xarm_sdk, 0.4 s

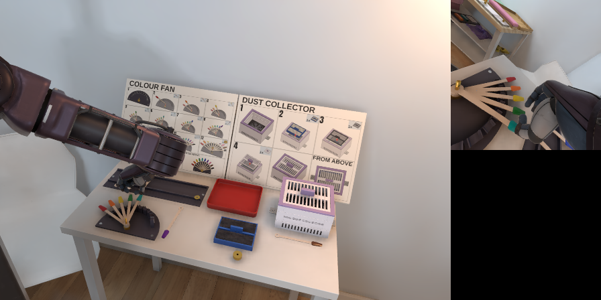R 261 -448 40, 1 3 -100, 78 62 2, 8, tips 15 25 91, 15 54 92, 5 36 62, -8 34 55, -18 32 50. Base. Camera -502 -142 722, 63 -56 -55, -64 -76 5
arm.set_servo_cartesian([261.3, -447.9, 39.8, 178.6, -1.0, 128.6])
arm.set_gripper_position(81)
arm.move_thumb(14.7, 24.9, 90.6)
arm.move_index(14.6, 54.0, 92.2)
arm.move_middle(5.3, 36.3, 61.8)
arm.move_ring(-8.0, 33.9, 55.1)
arm.move_little(-18.0, 32.4, 49.6)
base.move(0.0, 0.0, 0.0)

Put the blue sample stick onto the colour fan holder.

arm.set_servo_cartesian([342.3, -496.0, 32.2, 179.7, -0.4, 127.3])
arm.move_thumb(14.8, 25.0, 90.6)
arm.move_index(14.6, 53.8, 92.1)
arm.move_middle(5.3, 36.4, 62.0)
arm.move_ring(-8.0, 34.4, 55.0)
arm.move_little(-17.9, 32.4, 49.6)
base.move(-0.1, 0.1, 0.0)
